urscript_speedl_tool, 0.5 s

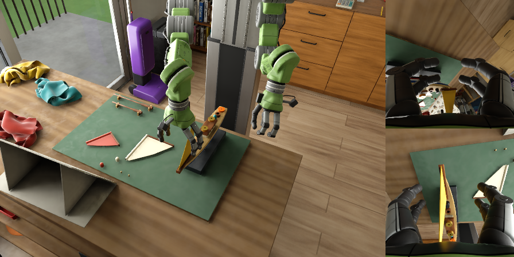R -34 734 705, 1 100 -6, -85 4 53, 107, tips 18 -62 147, 18 62 147, -18 62 147, -18 -62 147. L 240 736 752, -20 90 -38, 9 -37 -92, 37, tips 19 27 131, 18 -26 131, -18 -26 131, -18 26 131. Base. Camera 935, 1 69 72, 100 -1 0

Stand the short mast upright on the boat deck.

speedl(in_tool([0.149, 0.151, -0.100, 0.06, 0.27, 0.56]), a=5) # right
rq_move(102) # right
set_thumb([0.000, 0.021, 0.001]) # right
set_index([0.000, -0.038, -0.009]) # right
set_middle([0.000, -0.038, -0.008]) # right
set_ring([0.000, 0.039, -0.011]) # right
speedl(in_tool([0.000, 0.000, 0.000, 0.00, 0.00, 0.00]), a=5) # left
rq_move(181) # left
set_thumb([0.000, 0.000, 0.000]) # left
set_index([0.000, 0.000, 0.000]) # left
set_middle([0.000, 0.000, 0.000]) # left
set_ring([0.000, 0.000, 0.000]) # left
set_base([0.000, 0.000, 0.000])
